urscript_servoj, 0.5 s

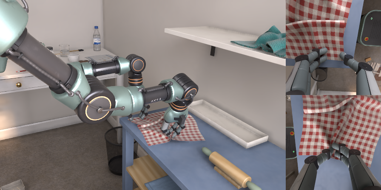R joints 36 -10 54 11 -82 6, 620 -62 28, 11 34 -93, 99 -4 10, 0, tips 0 -5 146, 12 4 148, -12 7 147. L joints 29 -11 65 -6 -93 5, 571 128 18, 2 -7 -100, -100 -1 -2, 31, tips 0 25 146, 12 -23 147, -12 -24 147. Torso joints 727. Base. Camera 121 -727 529, 45 80 -39, 88 -47 3
servoj([0.6265, -0.1804, 0.9339, 0.1920, -1.4226, 0.0986]) # right
rq_move(255) # right
set_thumb([0.000, -0.005, 0.146]) # right
set_index([0.012, 0.004, 0.148]) # right
set_middle([-0.012, 0.007, 0.147]) # right
servoj([0.5065, -0.1962, 1.1409, -0.1048, -1.6282, 0.0916]) # left
rq_move(192) # left
set_thumb([0.000, 0.025, 0.146]) # left
set_index([0.012, -0.023, 0.147]) # left
set_middle([-0.012, -0.024, 0.147]) # left
set_torso([0.727])
set_base([0.000, 0.000, 0.0000])

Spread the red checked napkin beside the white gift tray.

servoj([0.6165, -0.0903, 0.9653, 0.2713, -1.4571, 0.0508]) # right
set_thumb([0.000, 0.006, 0.141]) # right
set_index([0.012, -0.005, 0.144]) # right
set_middle([-0.012, -0.002, 0.144]) # right
servoj([0.5073, -0.1944, 1.1305, -0.1019, -1.6206, 0.0919]) # left
rq_move(188) # left
set_index([0.012, -0.024, 0.147]) # left
set_middle([-0.012, -0.025, 0.147]) # left
